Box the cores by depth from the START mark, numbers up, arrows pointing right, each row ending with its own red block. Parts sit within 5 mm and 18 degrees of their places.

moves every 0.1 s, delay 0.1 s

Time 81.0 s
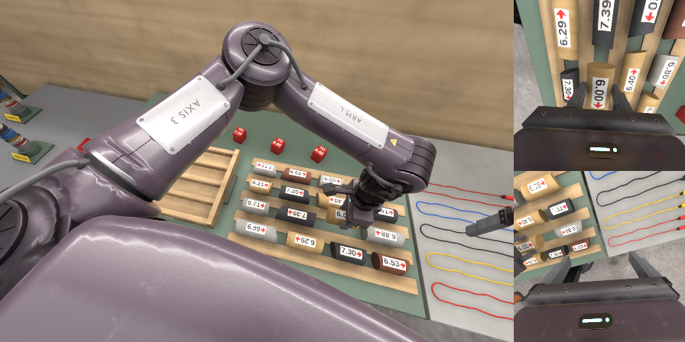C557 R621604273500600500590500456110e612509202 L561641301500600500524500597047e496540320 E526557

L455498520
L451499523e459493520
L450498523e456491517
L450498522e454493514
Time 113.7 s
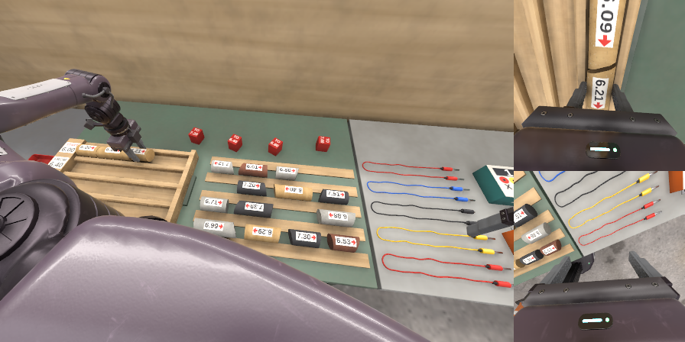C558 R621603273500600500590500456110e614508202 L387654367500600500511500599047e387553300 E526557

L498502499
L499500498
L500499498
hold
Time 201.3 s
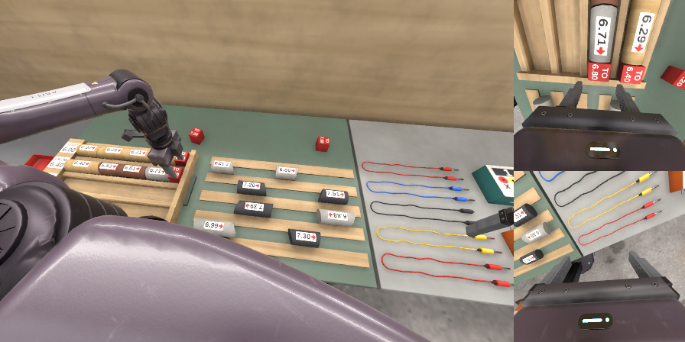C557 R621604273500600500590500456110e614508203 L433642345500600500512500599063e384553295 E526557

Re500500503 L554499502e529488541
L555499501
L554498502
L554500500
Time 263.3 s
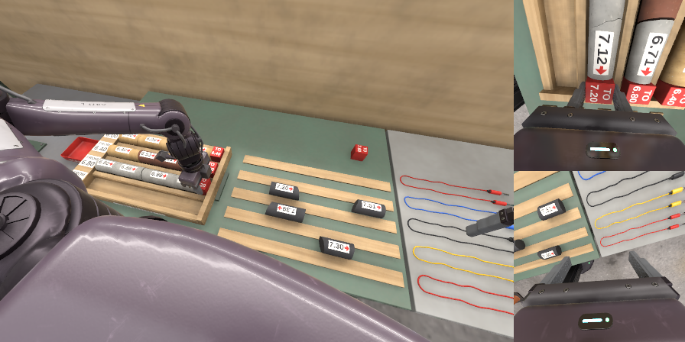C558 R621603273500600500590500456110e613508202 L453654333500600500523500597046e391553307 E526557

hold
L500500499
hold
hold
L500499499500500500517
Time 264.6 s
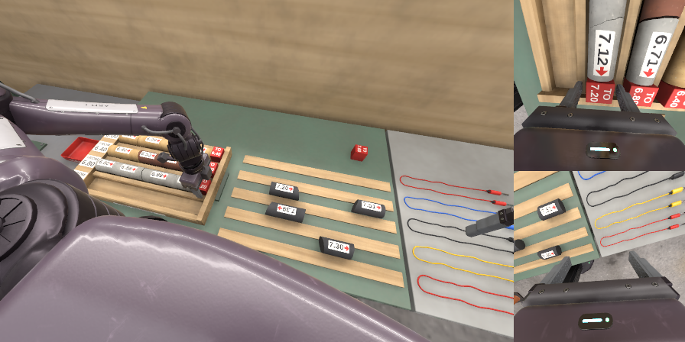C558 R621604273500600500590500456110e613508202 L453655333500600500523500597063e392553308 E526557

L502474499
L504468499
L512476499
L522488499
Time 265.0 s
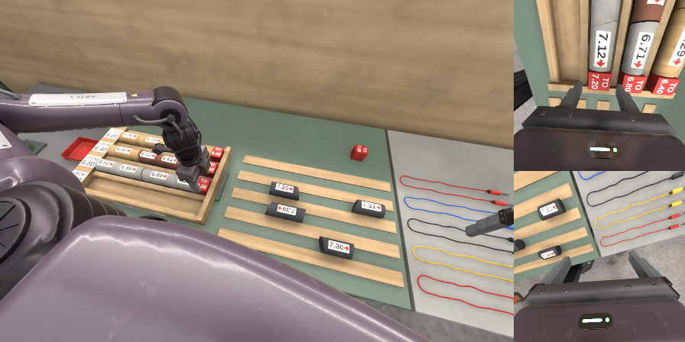C557 R621604273500600500590500456110e613508202 L454644334500600501523499597063e390552305 E526557

L535496499
L545499499
L550500498e545492538
L552499497
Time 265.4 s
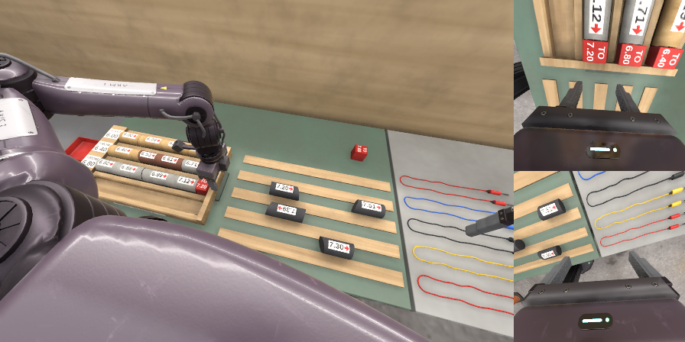C558 R621604273500600500590500456110e613508202 L471642333500600500523500597063e401550317 E526557

L552499497
L552500497
L552501498
L552502499e553500516
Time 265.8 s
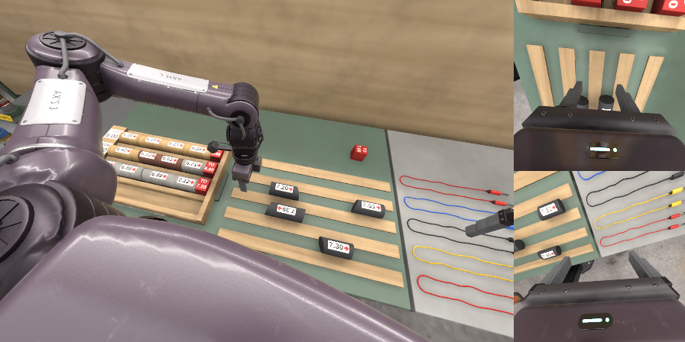C558 R621604273500600500590500456110e613508202 L494643332499600500523500597063e423548331 E526557

L551505499
L548507498
L539507498
L529505499
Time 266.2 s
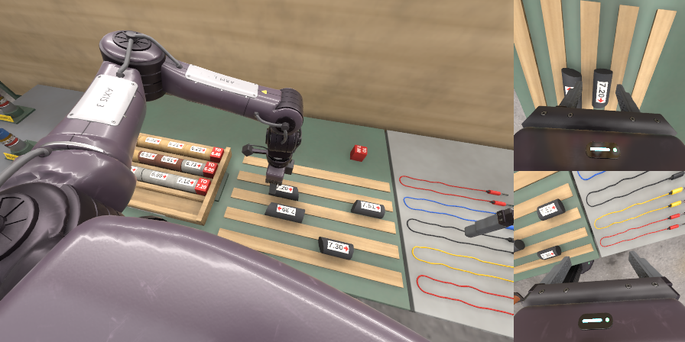C558 R621604273500600500590500456110e613509202 L516646332499600500523500597063e445550336 E526557

L517503499
L507501499
L501500500
hold
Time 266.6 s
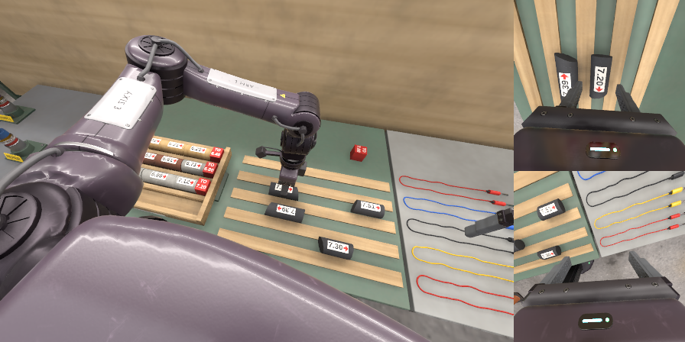C558 R621604273500600500590500456110e613509202 L523647332500600500523500597063e455552336 E526557

hold
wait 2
L498500499
L497500500
hold
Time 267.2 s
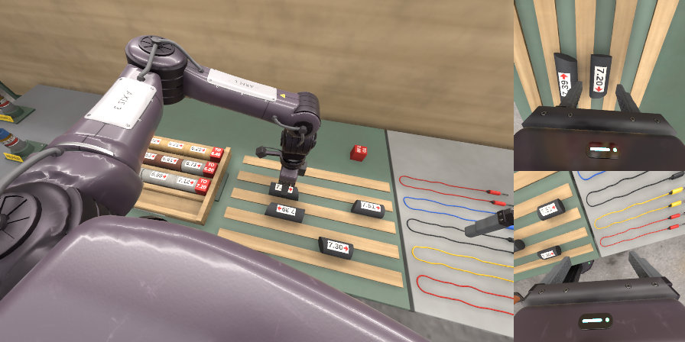C558 R621604273500600500590500456110e613509202 L523647332500600500523500597063e455552336 E526557

hold
hold
L499507500
L499516500
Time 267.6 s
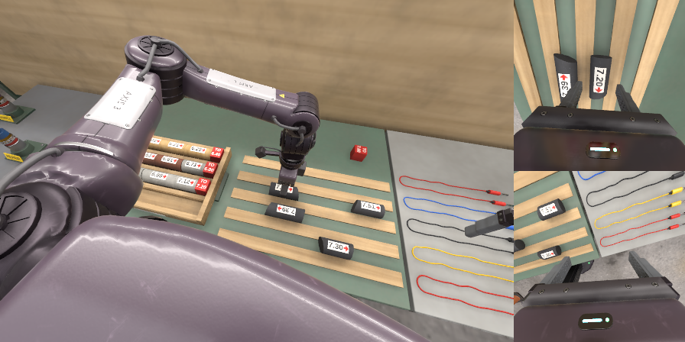C558 R621604273500600500590500456110e613509202 L523647332500600500523500597063e454552336 E526557

L498521499
L499522499e506510499
L499519499e507508499
L499515500e505508499
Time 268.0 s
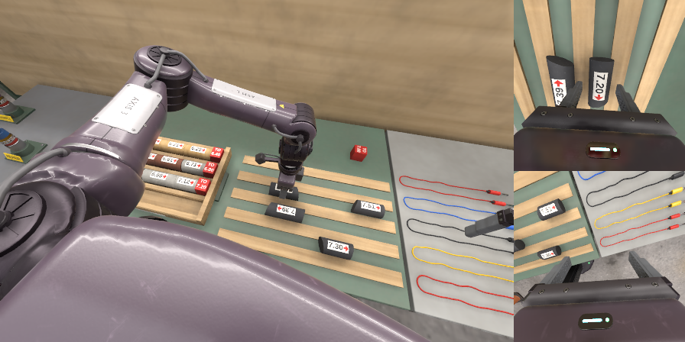C558 R621604273500600500590500456110e613509202 L523656332500600500523500597063e456556335 E526557

L499509500e503506499
L498504500e501501500
Le501501500
L499500499
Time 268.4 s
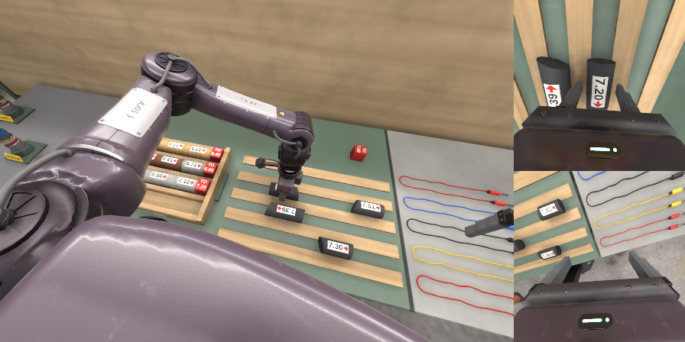C558 R621604273500600500590500456110e613508202 L523660332500600500523500597063e457558335 E526557

hold
hold
L499499499500500500467
hold
hold
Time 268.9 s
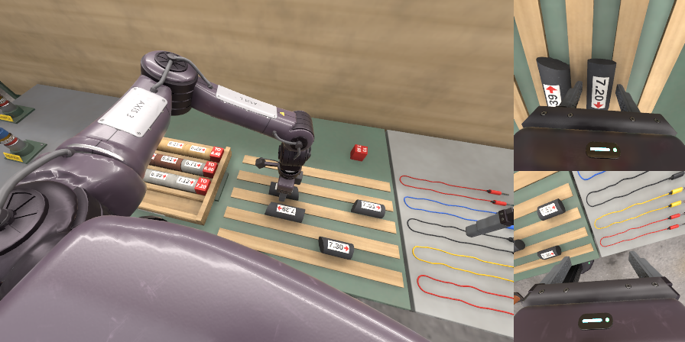C558 R621604273500600500590500456110e613508202 L523660332500600500523500597063e457558335 E526557

hold
L498500500
hold
L498499500
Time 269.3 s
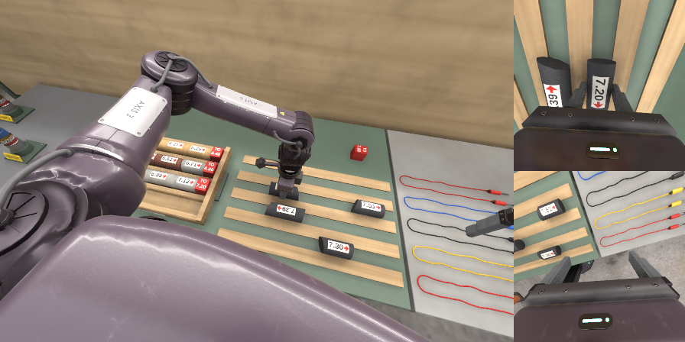C558 R621604273500600500590500456110e613508202 L523660332500600500523500597047e457558335 E526557

L498493500
L498485500
L499468500
L498454499e493474502
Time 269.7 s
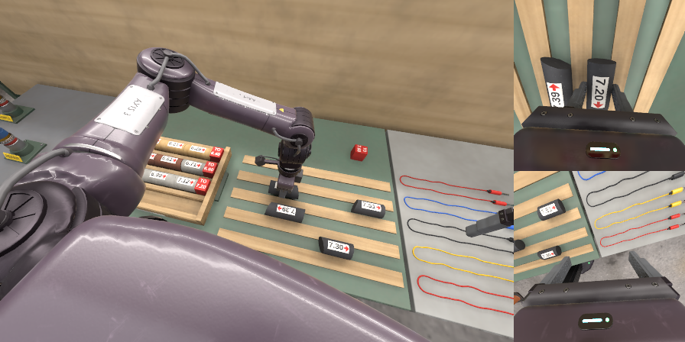C558 R621604273500600500590500456110e613508202 L522656332499600500523500597047e456557335 E526557

L491455499e491468500
L482466499e484467499
L469482500e474475498
L458493502e463487497
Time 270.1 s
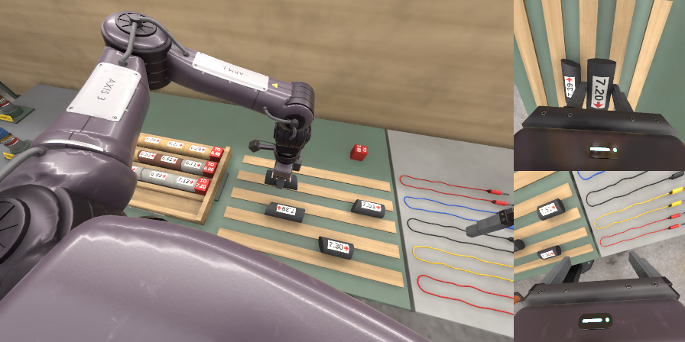C558 R621604273500600500590500456110e612508202 L517640332500600500524500597047e450544336 E526557

R498499500 L450499502e457494494
L447499501
L446498500
L446497501500500500500
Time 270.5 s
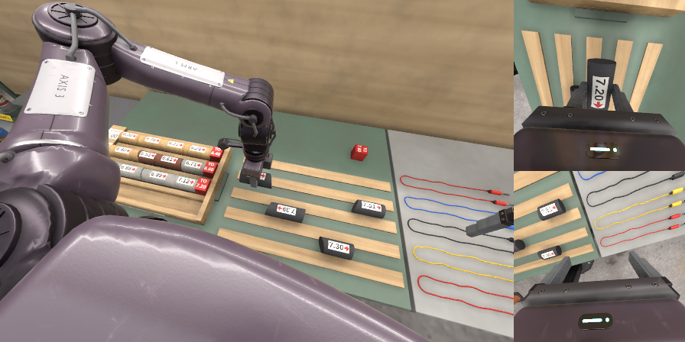C558 R621603273500600500590500456110e613508202 L496640333500600500523500597047e431540332 E526557

L446498501
L446499501
L446499501
L446498501
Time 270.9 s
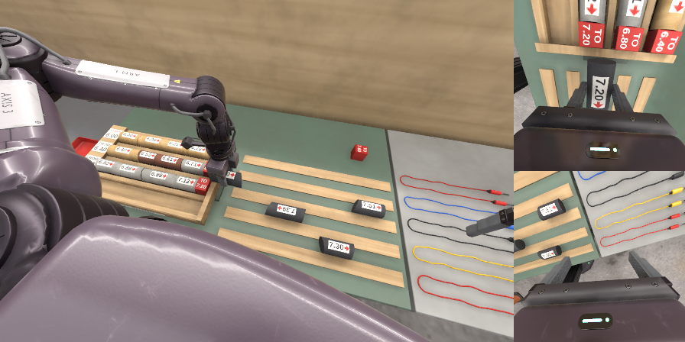C558 R621603273500600500590500456110e613508202 L472640334500600500524500597047e407543322 E526557

L446498501
L446498501
L447498500
L447498501
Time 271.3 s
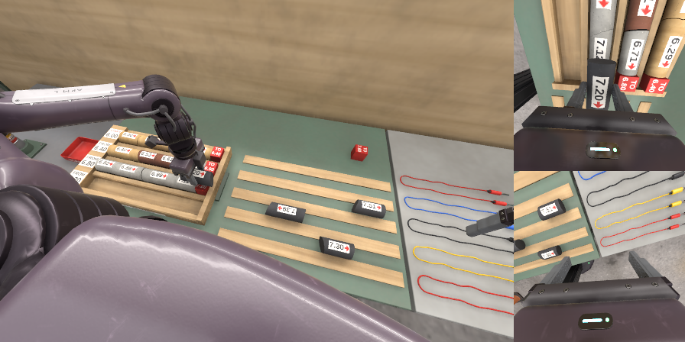C558 R621603273500600500590500456110e613508202 L448640334500600500524500597047e389550302 E526557

L447498501e481511459
L447498501e485502462
L447498501e488493466
L447498501e492488472
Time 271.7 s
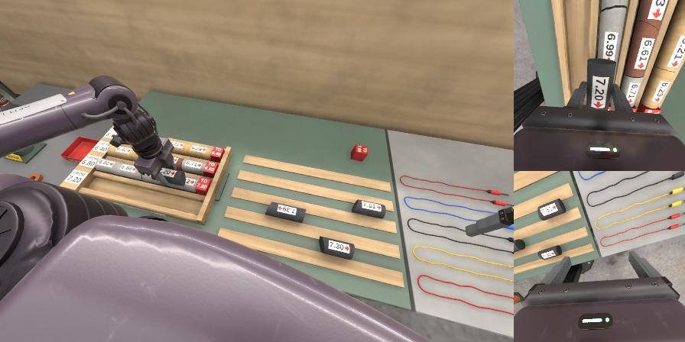C558 R621604273500600500590500456110e614508202 L425640335500600500523500597047e379555283 E526557

Re500498503 L447498501e495484478
Re499499502 L447498501e497480483
L447498500e499479487
L447497501e500483491
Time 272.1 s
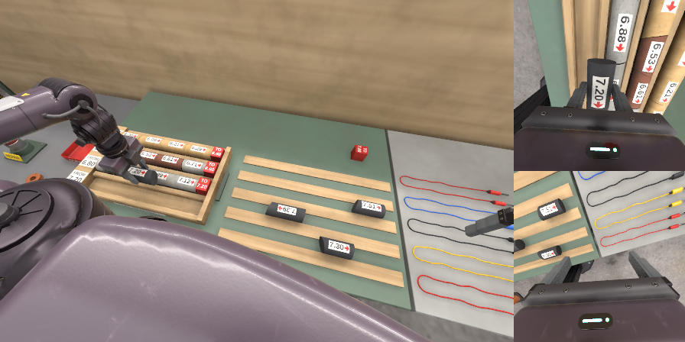C558 R621604273500600500590500456110e614508203 L401640336500600500524500597047e377549272 E526557

L447497501e501489496
L448497501e500495497
L449497500
L451498500
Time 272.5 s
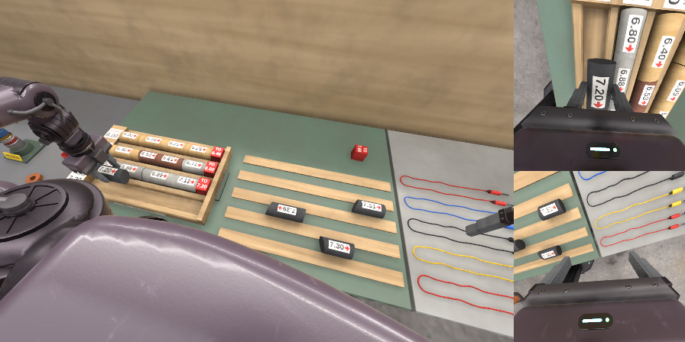C558 R621604274500600500590500456110e614508203 L377640337500600500524500597047e377543268 E526557

L459500500
L470500500
L483500499
L492499499
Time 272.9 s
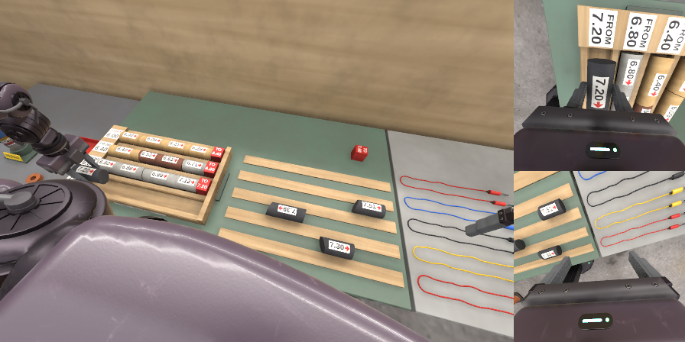C558 R622604273500600500590500456110e614508203 L361641337500600500523500597047e378543271 E526557

hold
L500498498
hold
hold
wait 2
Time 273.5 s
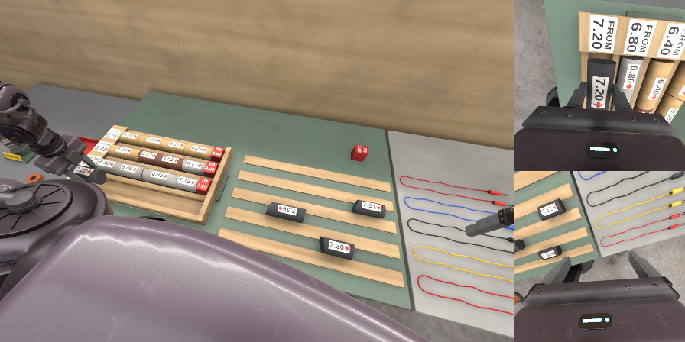C558 R622604273500600500590500456110e614508203 L360642337500600500523500597047e378543271 E526557

L502497498
L503496498
L502496498
L501497498
hold
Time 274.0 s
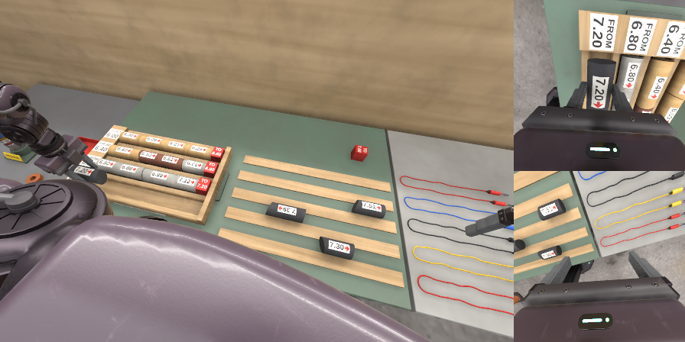C558 R622604273500600500590500456110e614508203 L360641337500600500523500597047e377543271 E526557

hold
L500503498
L500509498
L501515498
L501518499
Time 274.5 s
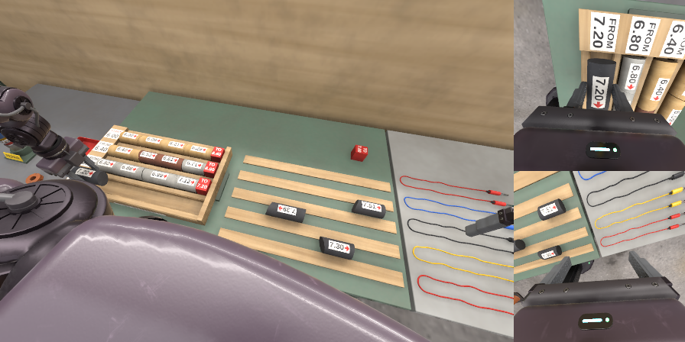C557 R622604273500600500590500456110e614508203 L360644337500600500523500597047e378543272 E526557

L501518499
L500515499
L499511499e501507507
L499507499
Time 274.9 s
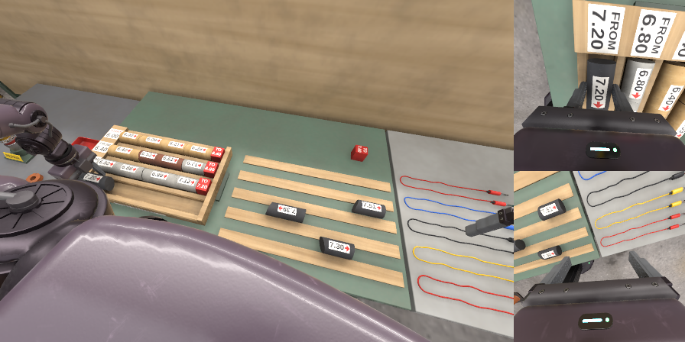C558 R622604273500600500590500456110e614508203 L360653337500600500523500597047e378545275 E526557

L499504499
L499502499
L499500499
hold
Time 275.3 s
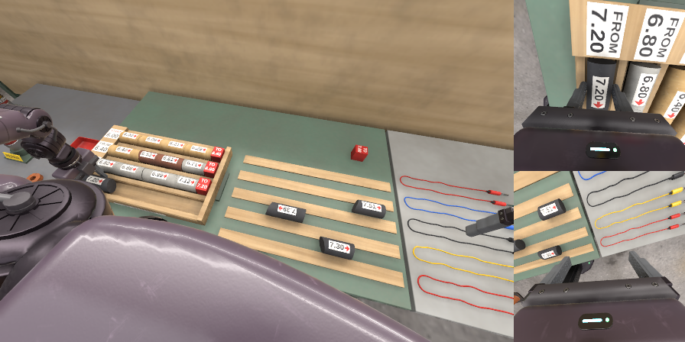C558 R622604273500600500590500456110e614508203 L359656337500600500523500597047e378546277 E526557

hold
hold
L501499498500500500516
hold
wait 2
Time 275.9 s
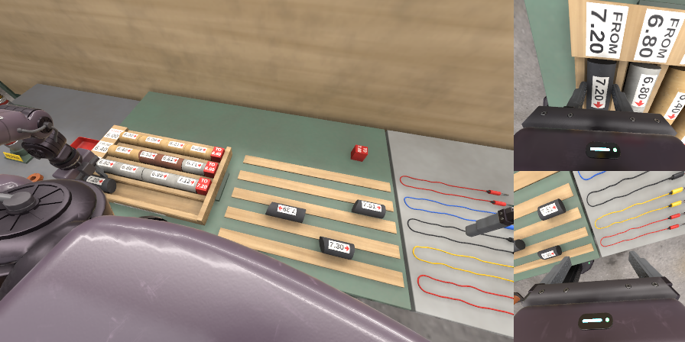C557 R621604273500600500590500456110e614508203 L359657337500600500523500597047e378546277 E526557

hold
L500499499
L500495499
L500489499
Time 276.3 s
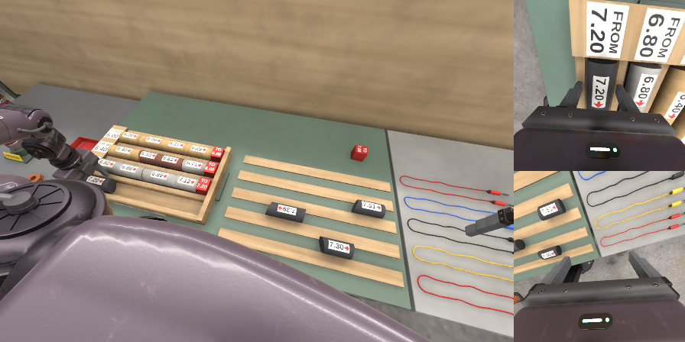C557 R621604274500600500590500456110e614508203 L359657337500600500523500597063e378546277 E526557

L501479499
L503467499
L508467499
L517480499
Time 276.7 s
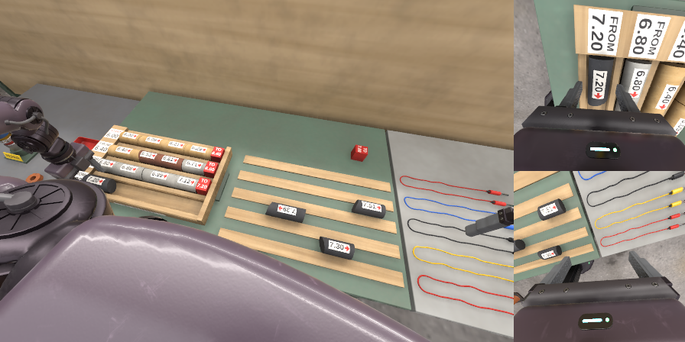C558 R621604273500600500590500456110e614508203 L360648337500600500523500597063e378544273 E526557

L529491500
L540497502e499504496
L548499501
L552499501
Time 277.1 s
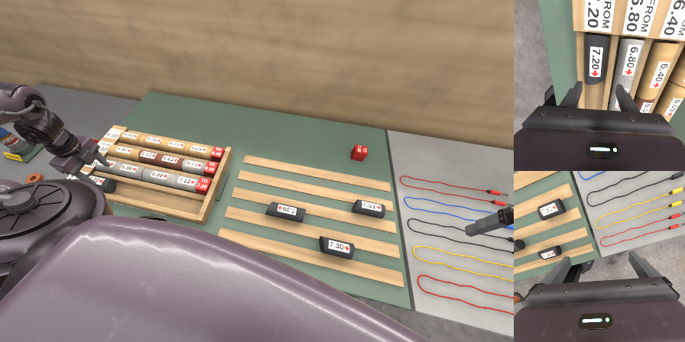C557 R621604274500600500590500456110e614508203 L371642338500600500523500597063e377543270 E526557

L553499499
L554499498
L554499497
L553499496
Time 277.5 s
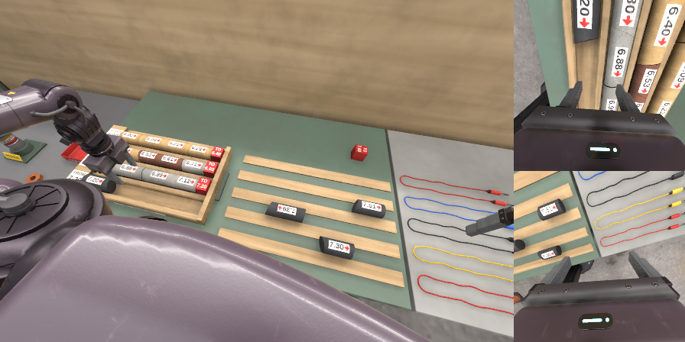C557 R621604274500600500590500456110e613508203 L394642338500600500523500597063e377544273 E526557

L553499495e504510520
L553500495
L553499494
L552500492
